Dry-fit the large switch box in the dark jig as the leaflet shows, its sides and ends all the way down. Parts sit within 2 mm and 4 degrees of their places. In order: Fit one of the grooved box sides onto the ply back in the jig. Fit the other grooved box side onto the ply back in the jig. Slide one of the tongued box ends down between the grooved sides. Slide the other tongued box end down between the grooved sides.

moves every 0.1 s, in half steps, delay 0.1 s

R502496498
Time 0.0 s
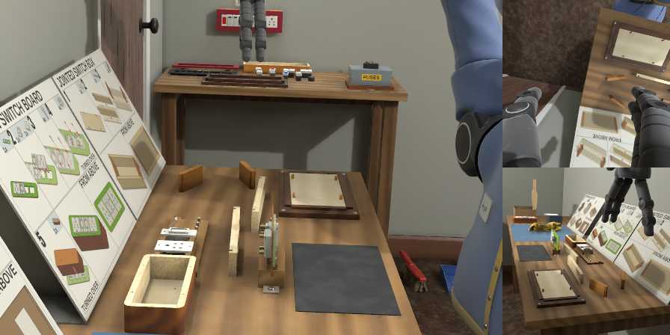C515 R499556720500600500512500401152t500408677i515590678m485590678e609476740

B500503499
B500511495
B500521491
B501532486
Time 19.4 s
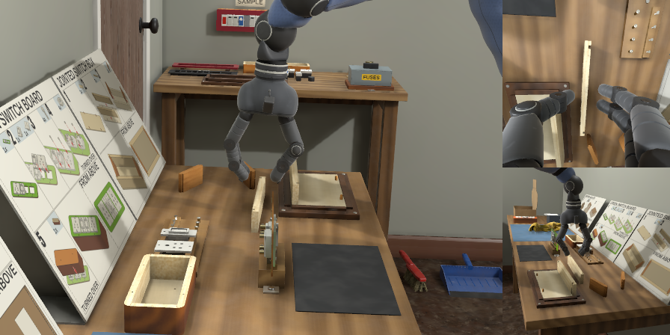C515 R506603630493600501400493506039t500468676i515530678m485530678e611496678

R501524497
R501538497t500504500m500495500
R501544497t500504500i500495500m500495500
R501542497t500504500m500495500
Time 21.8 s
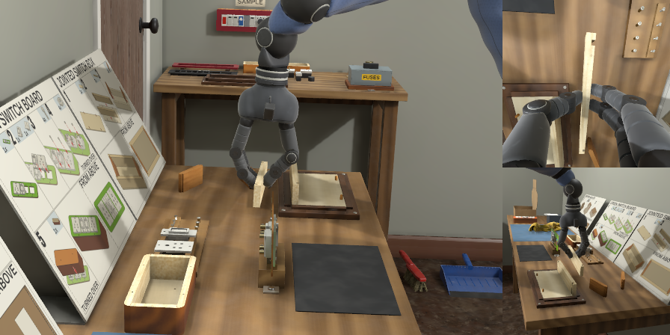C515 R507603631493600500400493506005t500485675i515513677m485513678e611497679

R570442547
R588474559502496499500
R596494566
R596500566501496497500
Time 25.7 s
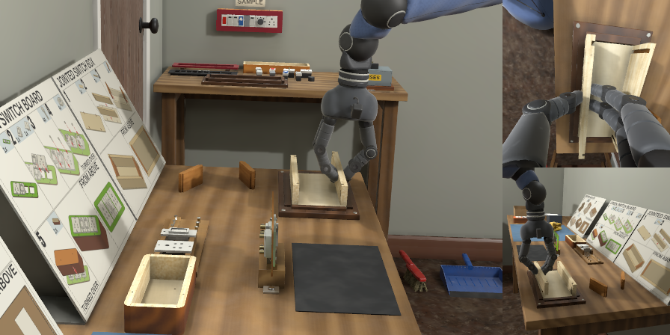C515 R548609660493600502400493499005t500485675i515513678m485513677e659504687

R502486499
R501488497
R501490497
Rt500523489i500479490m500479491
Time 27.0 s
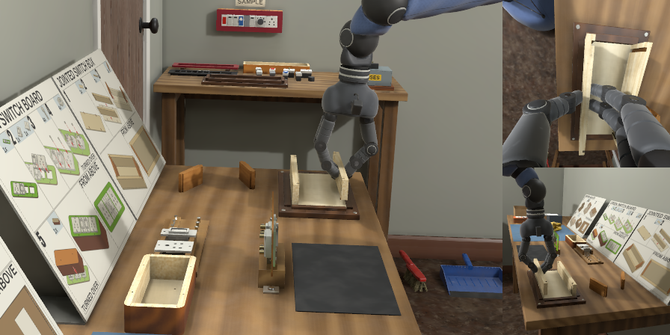C515 R548608660493600502400493501005t500485675i515513678m485513678e660503687

R503502497503500501500
R503506497
R501506497
R502508499
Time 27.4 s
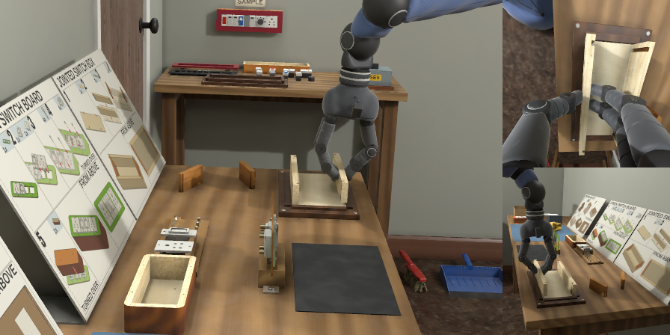C515 R548609660493600503400493501005t500485675i515513678m485513678e660504687

R502508499
R501506497
R501506497
R501508497
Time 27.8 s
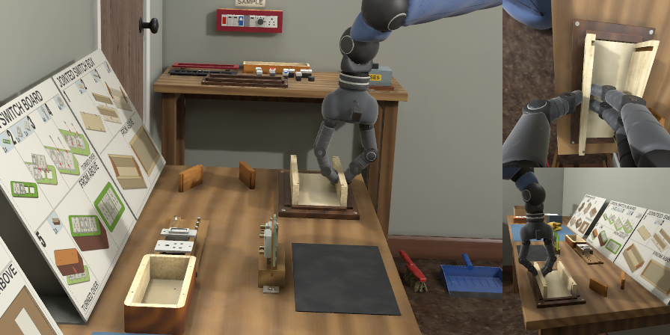C515 R548611660493600503400493501005t500485675i515513678m485513678e659504688

R501496497
hold
hold
hold
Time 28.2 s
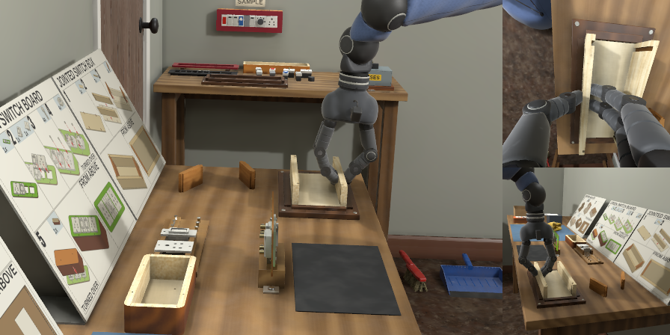C515 R548611660493600503400493501005t500485675i515513677m485513678e659504688

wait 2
Rt500518492i500484493m500484493
Rt500506498i500494498m500494498
Rt500499500i500501500m500501500
R504498498t500498500i500502500m500502500
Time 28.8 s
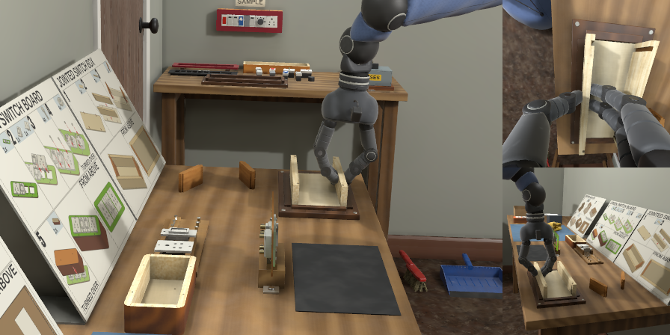C515 R548611660493600503400493501006t500484676i515513678m485513678e659504688

Rt500497500i500503500m500503500
Rt500496500i500504500m500504500
Rt500487500i500514500m500514500
Ri500514500m500514500
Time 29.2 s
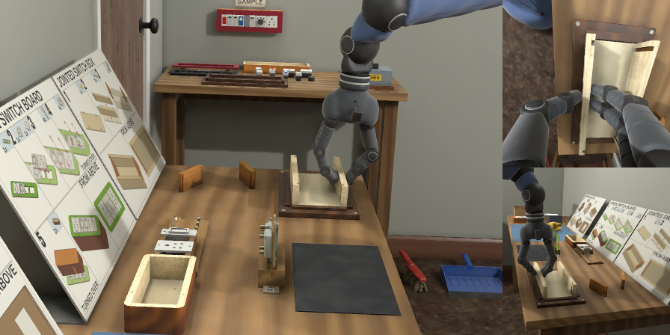C515 R548611660493600503400493501013t500480676i515517678m485516678e659505688

hold
Rt500497501
R499494498
R499482498
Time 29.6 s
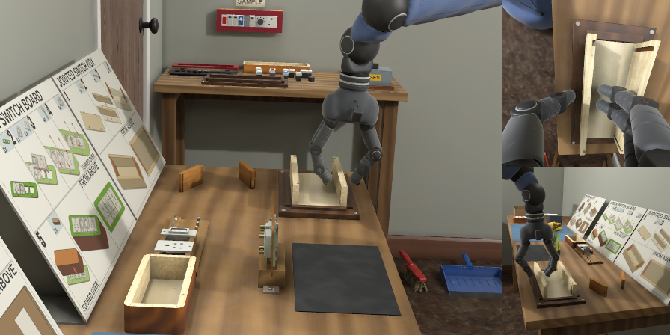C515 R548611660493600503400493501038t500469676i515530678m485530678e659505688

R494466501t500499500
R473448512500498500500
R446442527498494501500
R418460542497486499500
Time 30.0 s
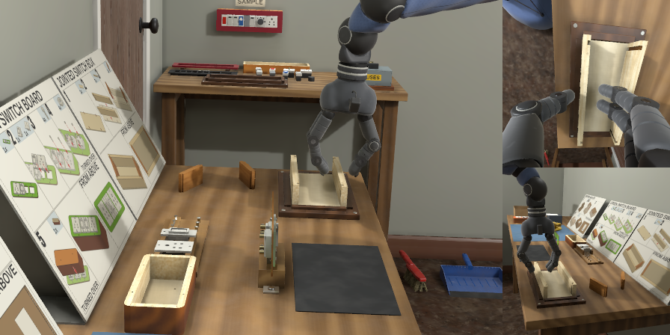C515 R546605661493600503400493500040t500468677i515530678m485530678e658501685

R400484552499478498500
R392496558500474500500
R392496558499472503500
R396496556499474503500
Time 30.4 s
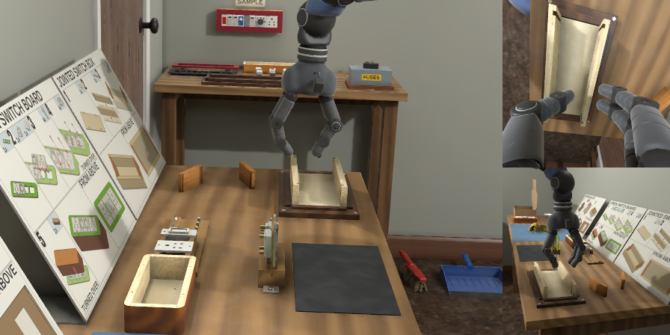C515 R525600672494600500401494486040t500468677i515530678m485530678e641495681

R400498552499476503500
R420502541501484502500e421512501
R443506530e444528517
R471508518502498504500e470528520
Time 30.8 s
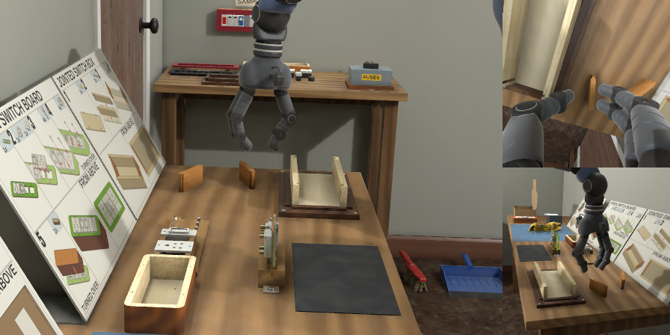C515 R505600683495600497405494470040t500468677i515530678m485530678e621494678

R488508508
R496504500
R499502498
hold
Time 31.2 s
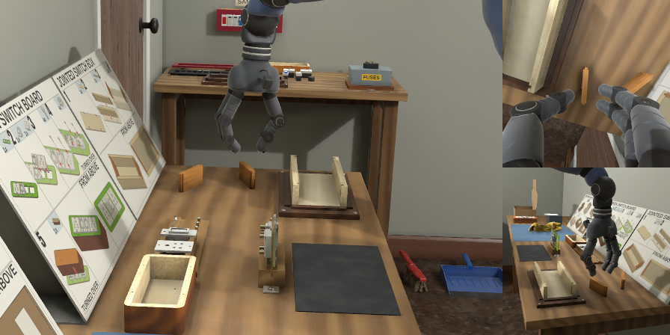C515 R500602686494600498405493469040t500468677i515530678m485530678e617497680

hold
hold
R503510497t500505500i500495500m500495500
R505524496
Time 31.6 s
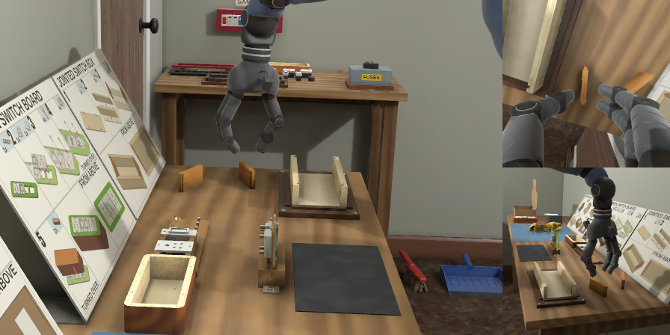C515 R500603686493600498405493469040t500468677i515530678m485530678e617497681

R505538496t500505500i500495500m500495500
R505544496t500505500i500495500m500494500
R503540497t500505500i500495500m500495500
R501530497t500505500i500495500m500494500
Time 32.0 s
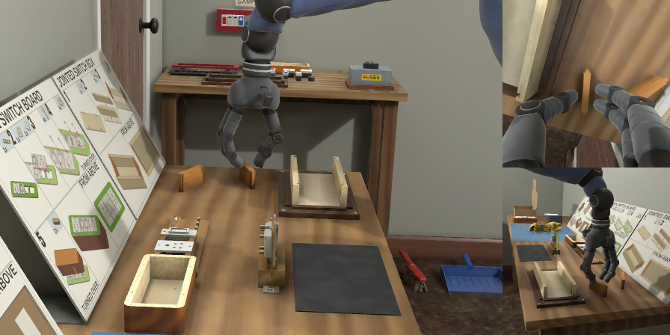C515 R500612685493600498405493469026t500475677i515524678m485523678e617501684

R501520497t500505500i500495500m500494500
R501512497t500505500i500495500m500494500
R501504497t500505500i500495500m500494500
R501500497t500505500i500495500m500494500
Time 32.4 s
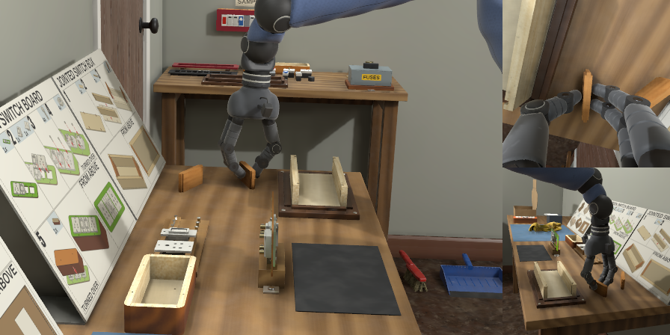C515 R500616685493600498405493469014t500481677i515518678m485516678e616503686

Rt500505500i500495500m500494500
Rt500500499i500495500m500499499
Rt500506497i500496498m500494497
R502498499t500516493i500489495m500487494
Rt500526487i500483491m500480491
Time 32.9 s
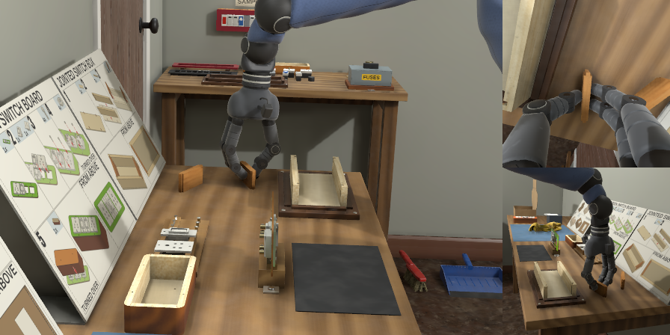C515 R500617685493600498405493469009t500482677i515514678m485514678e616503686

Rt500528486i500481491m500478490
Rt500526486
hold
R501494497t500526487
R501484497
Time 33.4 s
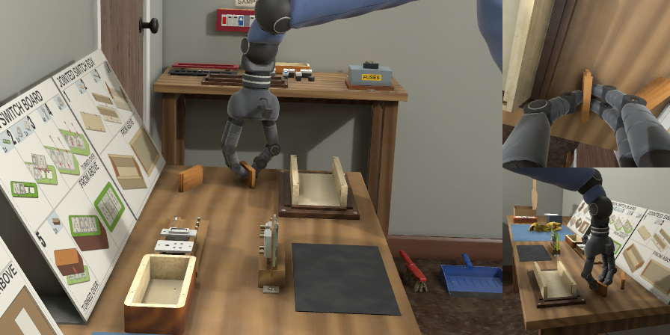C515 R500617685493600498405493469005t500485676i515513677m485513678e616504686

R501468497
R503442497500498500500
R505420498502490499500
R513412499503468501500
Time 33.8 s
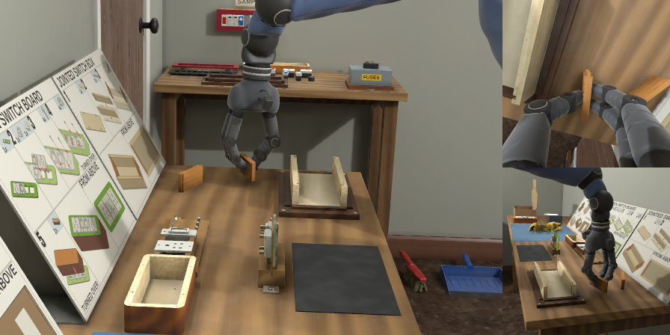C515 R500610685493600498405493469005t500485676i515513677m485513678e617501684

R524418500505446502500e528472480
R546440504506432504500e547494503
R561462503506428504500e564500510
R571482505504428505500e574502508
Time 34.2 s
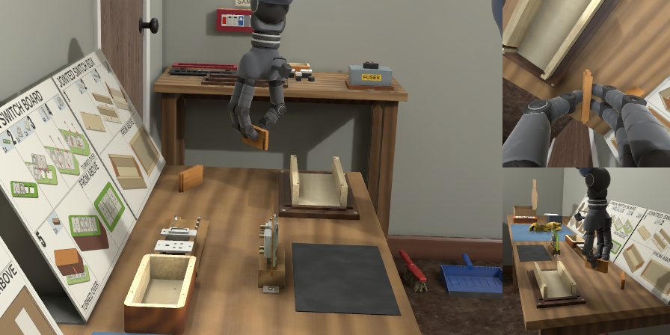C515 R506594686492600498422492438005t500485676i515513677m485513678e625495680

R574492504504428505500
R577498505504428505500
R575498506502430505500
R579504506502438504500
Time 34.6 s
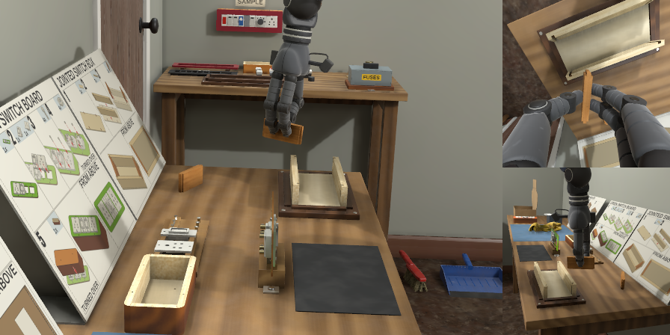C515 R521592687489599496465492407005t500485676i515513677m485513678e643495681

R580510508502452504500
R559518504501472502500
R534526502
R513524499
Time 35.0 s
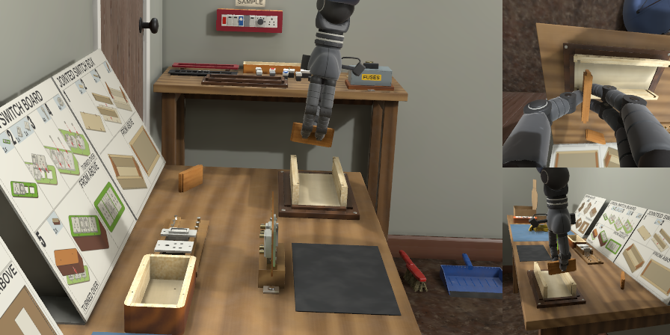C515 R536595689487599493500493400005t500485676i515513677m485513678e659500683

R505514498
R503504497
R501500497
R502498499
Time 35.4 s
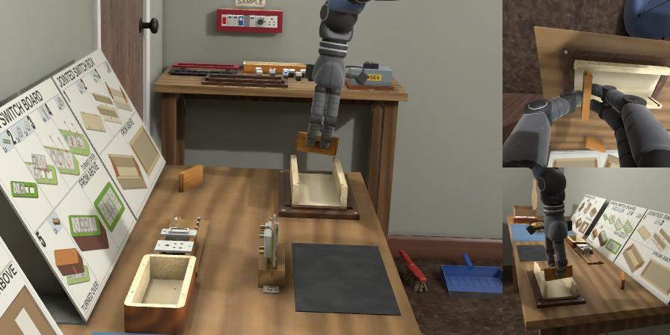C515 R538599689488599492500492400005t500485676i515513677m485513678e660501685

R502498499
hold
hold
hold
R501496502
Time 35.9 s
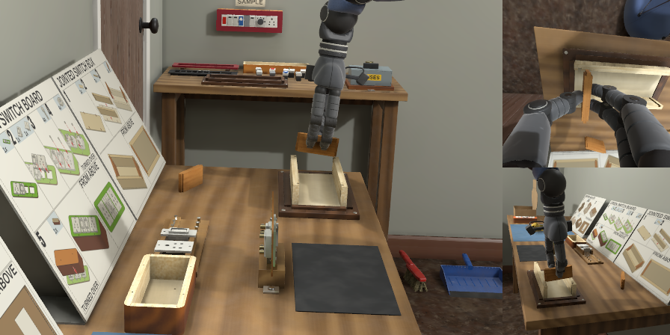C515 R538600689488599493500493400005t500485676i515513677m485513678e660502685

R501496506
R501496508
R501498508
R501498508
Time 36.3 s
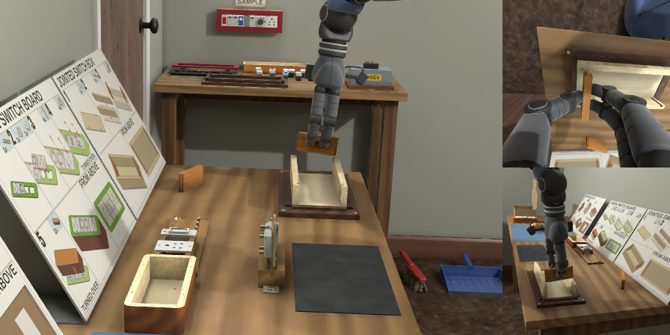C515 R538599691488599492500492400005t500485676i515513677m485513678e660501685

R501498506
R500500504
R500502500
R501504497
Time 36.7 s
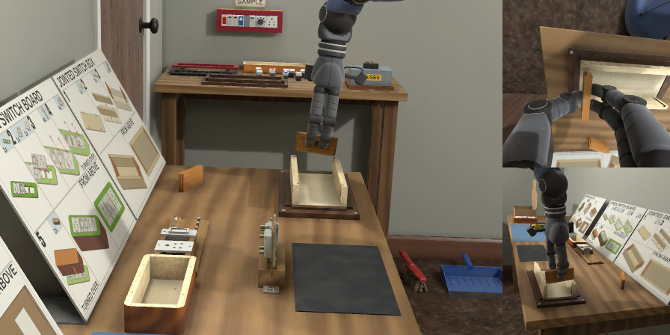C515 R537600692488599492500492400005t500485676i515513677m485513678e659502685

R501506497
R504504498
R505504498
R504502498500500496500
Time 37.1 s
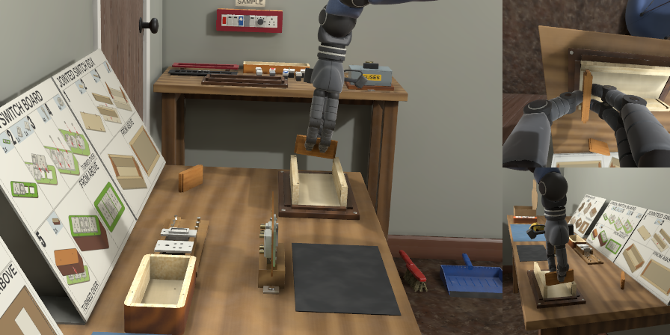C515 R538602692488599493500493400005t500485676i515513677m485513678e659503686

R499504498500500489500
R495504498501500487500
R495504498501500487500
R498506496500500491500
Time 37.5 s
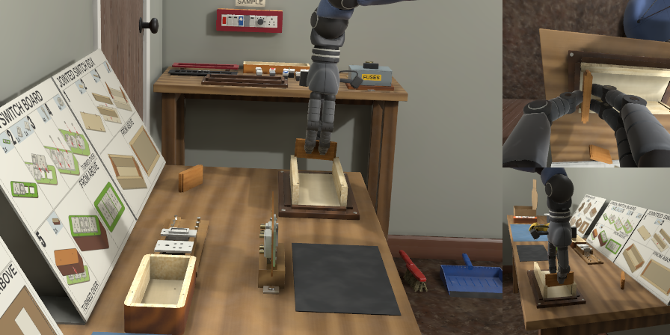C515 R537603692495600493500493400005t500485676i515513677m485513678e653499684

R499508498499500494500
R502508499500500496500
R499508498
R501508497
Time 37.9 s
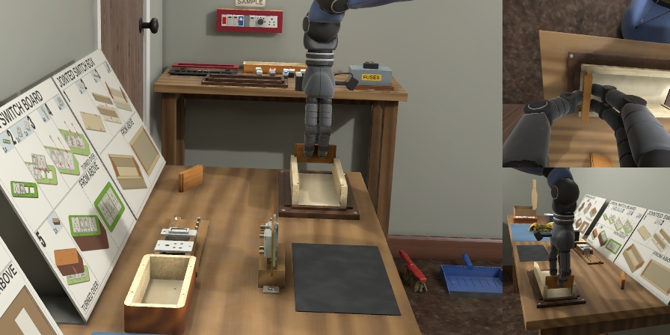C515 R537606692500600493499493400005t500485676i515513677m485513678e647497683

R501508497
R501508497
R501508497
R502508499
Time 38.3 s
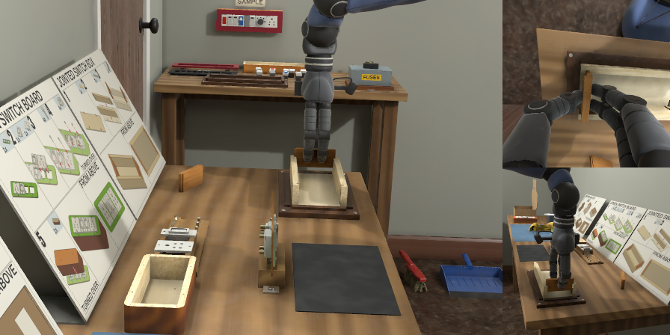C515 R537608692500600493499493400005t500485676i515513677m485513678e646498684

R502508499
R501508497
R501508497
R501510497
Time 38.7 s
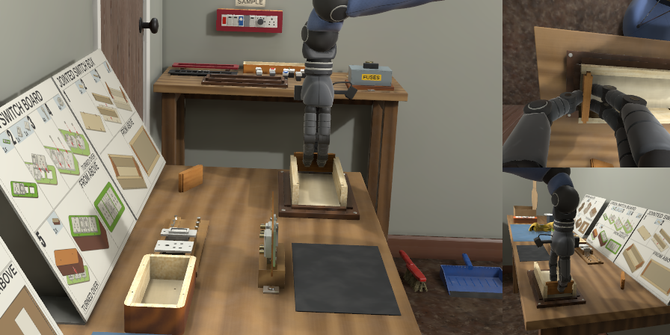C515 R537611692500600493499493400005t500485676i515513677m485513678e646499685

R501510497
R501506497
R502504499
R501496497t500525487i500480490
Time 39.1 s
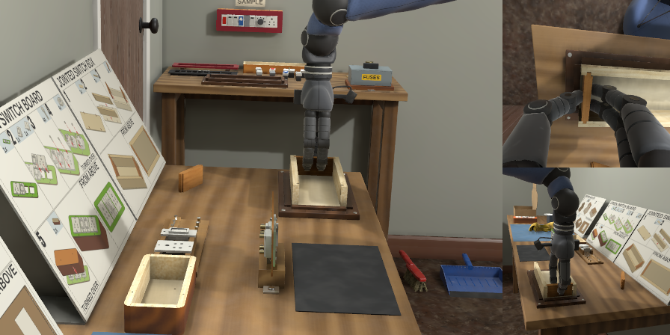C515 R537613692500600493499493400005t500485676i515513677m485513678e646500686

R501496497
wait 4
Rt500518492i500486494m500485494
Rt500505498i500496498m500495498
Rt500499500i500501500m500501500
Rt500498500i500502500m500502500
R502498499t500497500i500503500m500503500
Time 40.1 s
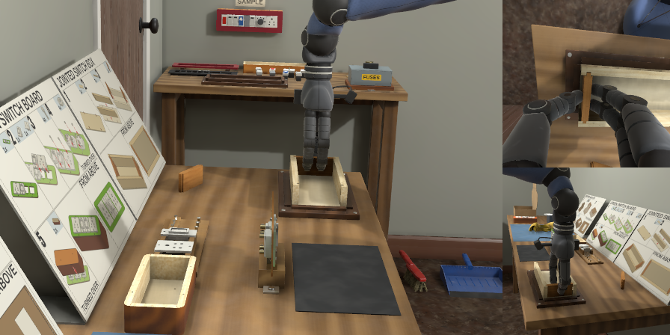C515 R537612692500600493499493400008t500484676i515515678m485514678e646500686

Rt500496500i500504500m500505500
Rt500487500i500513500m500514500
Rt500488500i500513500m500514500
Rt500491500
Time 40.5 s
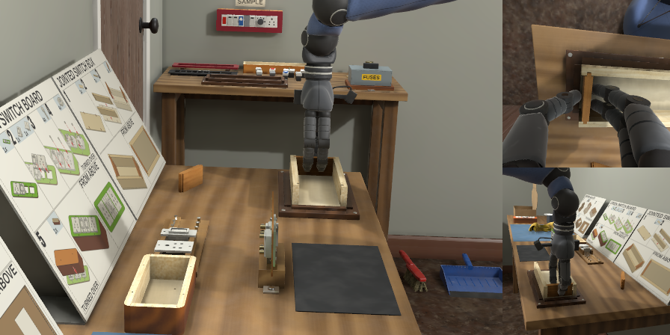C515 R537613692500600493499493400020t500477676i515520678m485520678e646501686

hold
hold
hold
R501494497
R501480497
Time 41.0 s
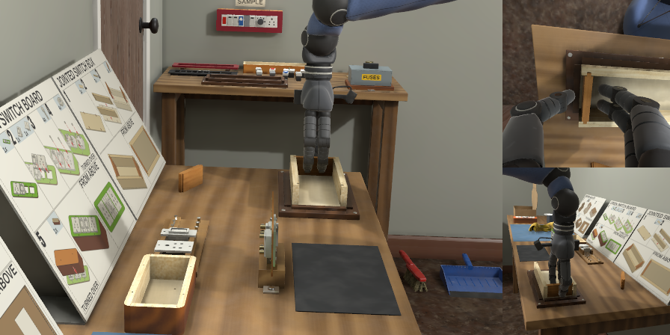C515 R537613692500600493499493400039t500468676i515530678m485531678e646501686

R498462496
R489436494500498500500
R471420489500492500500
R434436480500474500500
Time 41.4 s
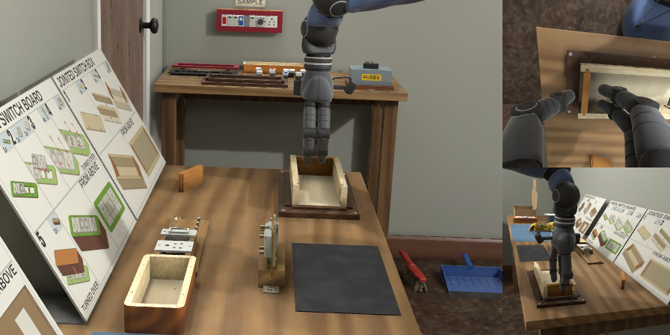C515 R536605692500600492500492400039t500468676i515530678m485531678e646497683

R404464471500456500500e394476474
R392488470500444500500e382492481
R393496472501438502500e381490470
R393496467501434502500e381496470
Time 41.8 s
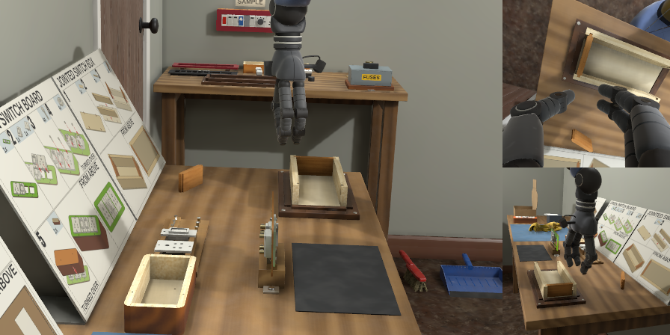C515 R517597687503600493528492404039t500468676i515530678m485531678e626490675

R388494465501430502500e376512479
R384496467501430502500e376526484
R387498468499432503500e382528477
R391502468499442503500e387528470
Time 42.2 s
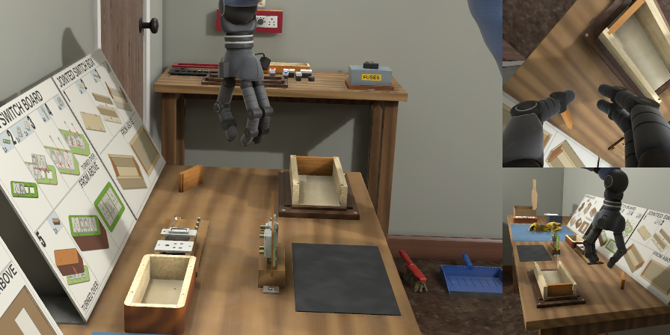C515 R494597681506600495571492430039t500468676i515530678m485531678e600490668

R400506468502458504500e396540484
R428514478502478504500e425546503
R457522487e450540512
R481518493501498502500e475528512
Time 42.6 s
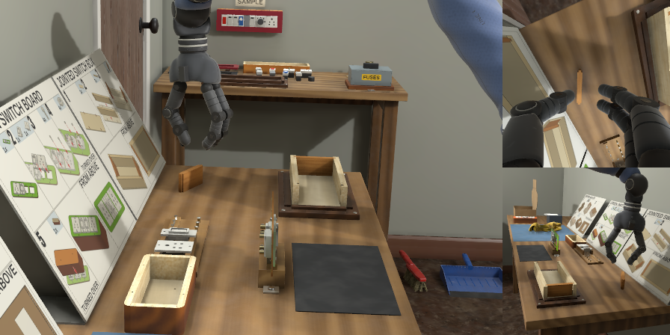C515 R473599675507600497589492456039t500468676i515530678m485531678e579497663

R493510494e487516510
R499504498
R501502497
hold
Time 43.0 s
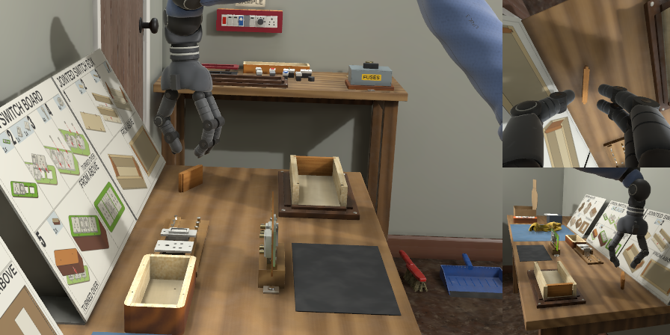C515 R470602674507600497590493457039t500468676i515530678m485531678e576500664

hold
R502496499
hold
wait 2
R504510498t500504501i500496501m500495500
